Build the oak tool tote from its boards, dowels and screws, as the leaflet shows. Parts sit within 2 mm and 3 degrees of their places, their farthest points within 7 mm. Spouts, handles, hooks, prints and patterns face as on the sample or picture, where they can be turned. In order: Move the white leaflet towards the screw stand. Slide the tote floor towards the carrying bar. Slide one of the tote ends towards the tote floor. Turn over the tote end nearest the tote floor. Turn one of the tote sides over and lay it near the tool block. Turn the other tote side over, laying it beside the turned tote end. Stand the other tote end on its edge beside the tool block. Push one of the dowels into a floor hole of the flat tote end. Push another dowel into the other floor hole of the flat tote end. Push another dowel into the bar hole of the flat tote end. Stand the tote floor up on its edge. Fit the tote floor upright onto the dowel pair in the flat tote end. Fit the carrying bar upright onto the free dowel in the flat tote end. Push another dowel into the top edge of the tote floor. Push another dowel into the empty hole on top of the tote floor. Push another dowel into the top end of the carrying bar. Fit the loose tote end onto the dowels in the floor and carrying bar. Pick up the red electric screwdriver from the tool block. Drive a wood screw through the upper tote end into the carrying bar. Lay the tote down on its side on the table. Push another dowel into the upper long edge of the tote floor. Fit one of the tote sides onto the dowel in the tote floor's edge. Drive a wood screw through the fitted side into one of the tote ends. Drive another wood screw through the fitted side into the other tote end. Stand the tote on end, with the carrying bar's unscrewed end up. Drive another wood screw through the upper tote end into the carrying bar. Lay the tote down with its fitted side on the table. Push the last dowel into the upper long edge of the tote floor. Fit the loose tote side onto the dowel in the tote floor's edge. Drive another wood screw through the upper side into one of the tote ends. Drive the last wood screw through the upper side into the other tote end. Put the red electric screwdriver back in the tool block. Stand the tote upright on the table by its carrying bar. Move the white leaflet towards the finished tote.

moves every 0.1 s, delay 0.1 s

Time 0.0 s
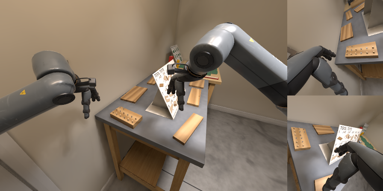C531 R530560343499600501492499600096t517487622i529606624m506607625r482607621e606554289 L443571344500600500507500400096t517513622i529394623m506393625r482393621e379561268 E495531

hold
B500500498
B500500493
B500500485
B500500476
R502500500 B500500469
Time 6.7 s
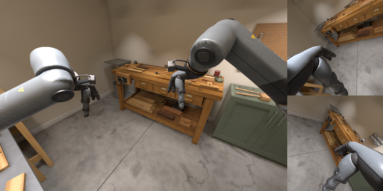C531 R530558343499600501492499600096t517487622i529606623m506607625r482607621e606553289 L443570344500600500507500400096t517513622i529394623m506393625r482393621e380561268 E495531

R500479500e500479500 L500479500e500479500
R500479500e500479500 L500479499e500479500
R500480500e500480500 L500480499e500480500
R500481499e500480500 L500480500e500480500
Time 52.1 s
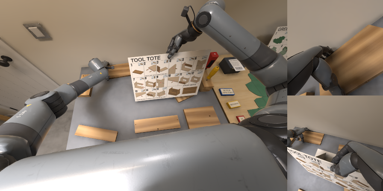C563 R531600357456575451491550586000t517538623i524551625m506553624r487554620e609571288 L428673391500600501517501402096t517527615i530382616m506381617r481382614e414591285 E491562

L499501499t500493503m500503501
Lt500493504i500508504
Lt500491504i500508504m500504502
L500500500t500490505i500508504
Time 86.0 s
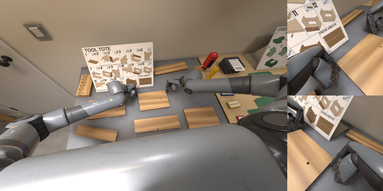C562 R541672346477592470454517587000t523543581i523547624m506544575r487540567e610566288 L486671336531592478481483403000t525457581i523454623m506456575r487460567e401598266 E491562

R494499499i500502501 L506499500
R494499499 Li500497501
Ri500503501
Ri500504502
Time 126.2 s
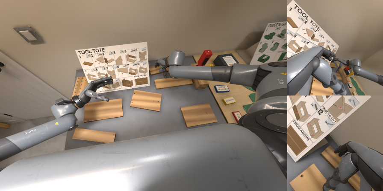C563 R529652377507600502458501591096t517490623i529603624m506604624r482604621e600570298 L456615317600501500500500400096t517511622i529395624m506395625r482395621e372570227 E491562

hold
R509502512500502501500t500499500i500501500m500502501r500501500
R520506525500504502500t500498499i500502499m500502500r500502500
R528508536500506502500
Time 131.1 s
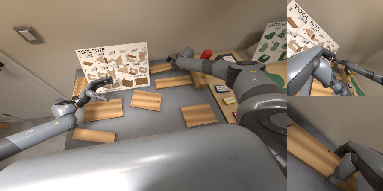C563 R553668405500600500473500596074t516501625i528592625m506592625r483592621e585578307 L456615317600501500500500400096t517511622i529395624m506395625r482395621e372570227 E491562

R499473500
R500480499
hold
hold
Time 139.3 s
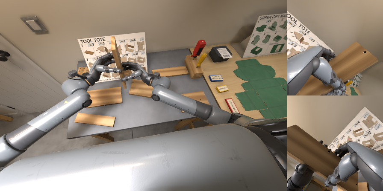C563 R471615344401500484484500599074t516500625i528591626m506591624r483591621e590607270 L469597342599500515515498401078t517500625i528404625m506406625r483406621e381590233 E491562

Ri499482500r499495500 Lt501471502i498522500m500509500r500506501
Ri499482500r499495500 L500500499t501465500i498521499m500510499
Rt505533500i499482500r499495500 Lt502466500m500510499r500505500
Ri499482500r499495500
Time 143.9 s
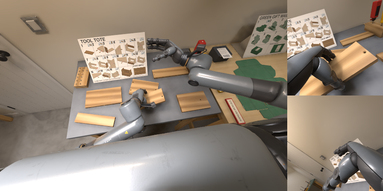C563 R508585350401500484484500599096t517489623i528600625m506605625r482605621e619566271 L503647315536593508519501402075t517499625i528408625m506407625r483407621e419619234 E491562

L521524486497500518500
L520523486497500517500e530503514
L517519488497500514500
L512514492498500511500
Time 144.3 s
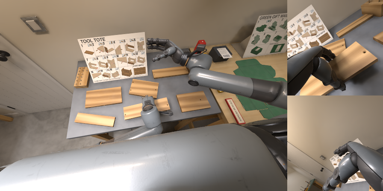C563 R508585350401500484484500599096t517489623i528600625m506605625r482605621e619566271 L511658309509599504520502402075t517499625i528408625m506407625r483407621e433621239 E491562

L506507496499500506500
hold
hold
hold
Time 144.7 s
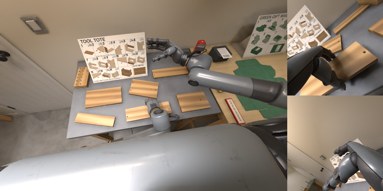C563 R508585350401500484484500599096t517489623i528600625m506605625r482605621e619566271 L514662307499600502520502402075t517499625i528408625m506407625r483407621e438621241 E491562

hold
hold
L500509499499501502500
L500517499498502503500
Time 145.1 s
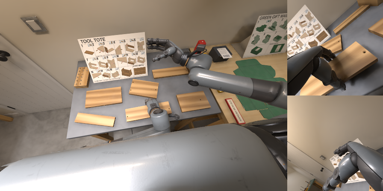C563 R508585350401500484484500599096t517489623i528600625m506605625r482605621e619566271 L514662307499600502520502402075t517499625i528408625m506407625r483407621e438621241 E491562

L500517500498502502500
L499513500499501501500
L499511500
L500508499
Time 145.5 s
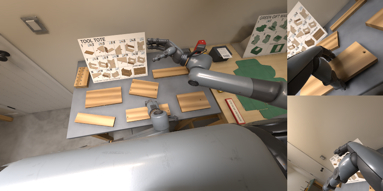C563 R508585350401500484484500599096t517489623i528600625m506605625r482605621e619566271 L514669307497600500517500402075t517499625i528408625m506407625r483407621e439621242 E491562

L500506499
L500506499
hold
hold
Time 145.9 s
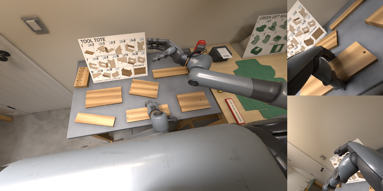C562 R508585350401500484484500599096t517489623i528600625m506605625r482605621e619566271 L514671307497600500517501402075t516499625i528408625m506407625r483407621e440621242 E491562

hold
L501500501500500500500
hold
hold
hold
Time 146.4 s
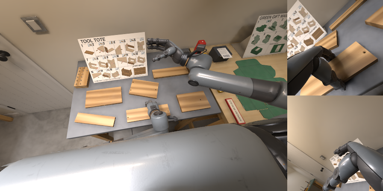C563 R508585350401500484484500599096t517489623i528600625m506605625r482605621e619566271 L514671307497600500518501402075t516499625i528408625m506407625r483407621e439621242 E491562

hold
L499501500t502478501i499515500m500507499r500505501
L499503499499500501500t500494501i500504500m500502500r500501500
L499505498499500502500t500501500i500499500m500499500r500499500
L499506498i500498500m500498500r500498500
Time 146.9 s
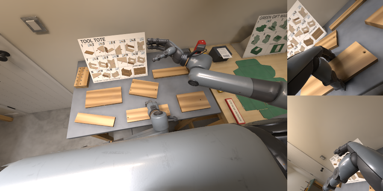C562 R508585350401500484484500599096t517489623i528600625m506605625r482605621e619566271 L514671307497600500517501402077t516501625i528408625m506407625r483407621e439621242 E491562

Lt500501500i500498500m500498500r500498500
Lt500501500i500498500m500497500r500498500
Lt500505499i501492500m500492500r499493500
Lt501509498i501490499m500489500r499492500
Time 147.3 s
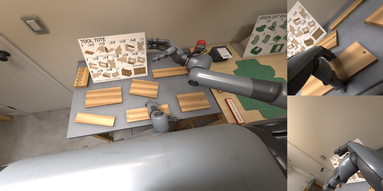C562 R508585350401500484484500599096t517489623i528600625m506605625r482605621e619566271 L515671307496600501517501402082t516503625i528406625m506404625r483404621e440621242 E491562

Lt501511497i501491499m500489500r499493500
Lt501511497m500489500r500497500
Lt501508497i500499500
Lt500499501i500501501m500497500
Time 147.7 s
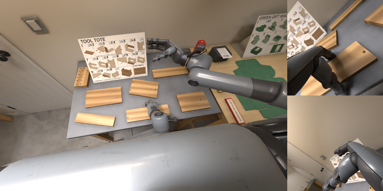C562 R508585350401500484484500599096t517489623i528600625m506605625r482605621e619566271 L514672307496600501517502402096t517514621i529396624m506394624r482396621e440621242 E491562

Lt500495502m500501500
Lm500502500
hold
Lt499497501m500502501
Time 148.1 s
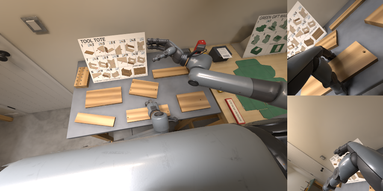C562 R508585350401500484484500599096t517489623i528600625m506605625r482605621e619566271 L514672307496600501517502402096t517512622i529397625m506394624r482396621e440621242 E491562

hold
L499501500m500502501
L499489500t500497501m500503501
L499477500
L500471500t501500500m500501500
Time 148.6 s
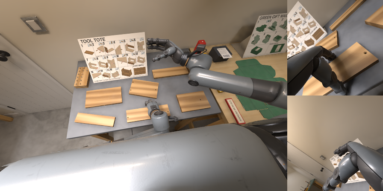C563 R508585350401500484484500599096t517489623i528600625m506605625r482605621e619566271 L514668307496600500517501402096t517509623i529398625m506396625r482396621e440621241 E491562

L500475500t500501500m500499500
L500485500
Lt500501500
hold
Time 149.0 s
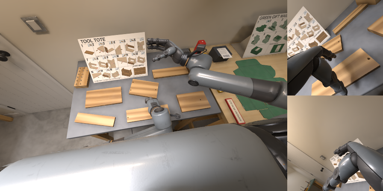C562 R508585350401500484484500599096t517489623i528600625m506605625r482605621e619566271 L514660307496600500517500402096t517510623i529398625m506396625r482396621e440621242 E491562

hold
B500500498
B500500489
B500500472
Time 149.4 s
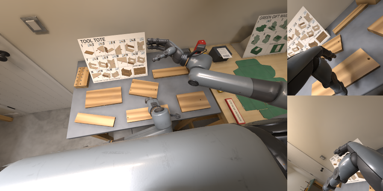C563 R508585350401500484484500599096t517489623i528600625m506605625r482605621e619566271 L514660307496600500517500402096t517510623i529398625m506396625r482396621e440621241 E491562

R501500500 L501500500500501500500 B500500453
R503500499 B500500439
L502500499 B500500435
B500500437
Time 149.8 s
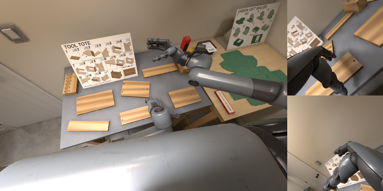C563 R508585350401500484484500599096t517489623i528600625m506605625r482605621e618566274 L514660307496600500517500401096t517510623i529398625m506396625r482396621e440621240 E491562

B500500446
B500500459
B500500478
R498500501
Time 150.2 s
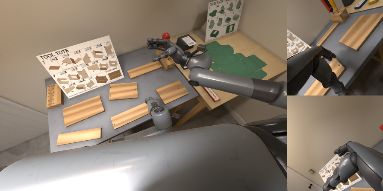C562 R508585350401500484484500599096t517489623i528600625m506605625r482605621e618565272 L514660307496600500517500401096t517510623i529398625m506396625r482396621e440621241 E491562

L498500501
R498500501
hold
hold
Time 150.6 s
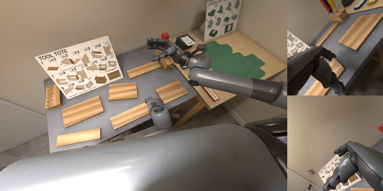C563 R508585350401500484484500599096t517489623i528600625m506605625r482605621e619566271 L514660307496600500517500401096t517510623i529398625m506396625r482396621e440621241 E491562

hold
hold
Lt517490502i501494498m500497499
Lt547462497i502478489m500485497r499492498
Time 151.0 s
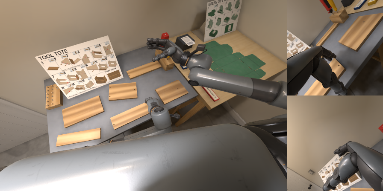C562 R508585350401500484484500599096t517489623i528600625m506605625r482605621e619566271 L514660307496600500517500401096t518510623i529398625m506396625r482396621e440621242 E491562

Lt558434479i504469481m500471492r498478491
Lt536416460i504467474m500464485r497473487
Lt496422455i503479481m500473484r498477486
Lt479451470r498481484
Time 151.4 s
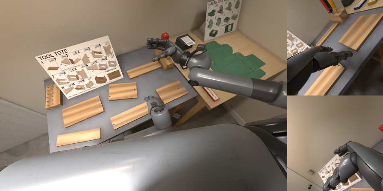C562 R508585350401500484484500599096t517489623i528600625m506605625r482605621e619566271 L514660307496600500517500401053t582432595i532365605m506360613r480371611e440621242 E491562

Lt485482490i500497496m500492493r499492492
Lt495500502i499507507m500503503r500499499
Lt496514510i496537523m500539519r502520514
Lt487527513i493570524m500586507r507570515
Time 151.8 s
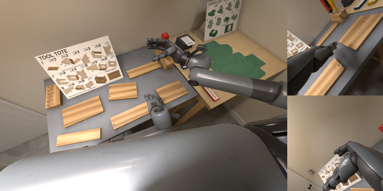C562 R508585350401500484484500599096t517489623i528600625m506605625r482605621e619566271 L514660307496600500517500401025t563402578i532367607m506355609r479361602e440621242 E491562

Lt475538508i492578512m500591470r508593480
Lt468541497m500559454r505571454
Lt474530493r502528455
Lt486516496
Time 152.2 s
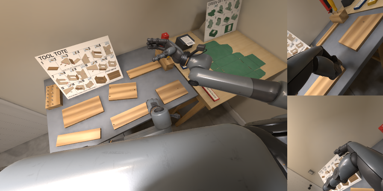C562 R508585350401500484484500599096t517489623i528600625m506605625r482605621e619566271 L514660307496600500517500401000t536445587i524452624m506455584r487458580e440621242 E491562

Lt491506495i500498501m500501494r500500492
Rt501500500i501505498 Lt492504496r500500497
Rt517508502i501511496m500504500 Lt492504495i501492503
Rt548538497i502522490m500517497r499508498 Lt493505496i501491504
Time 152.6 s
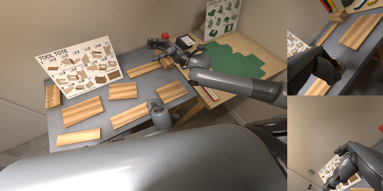C562 R508585350401500484484500599096t518490623i528601625m506605625r482605621e619566271 L514660307496600500517500401000t535452586i523464619m506456576r487459567e440621242 E491562

Rt558567480i504534479m500530490r498517494 Lt493504495i501490504
Rt536586460i504531477m500537481r497529485 Lt494505496i501488505
Rt496579455i503524479m500525485r497529480 Lt495505496
Rt478549470i501511489m500513490 Lt495506496i501486506
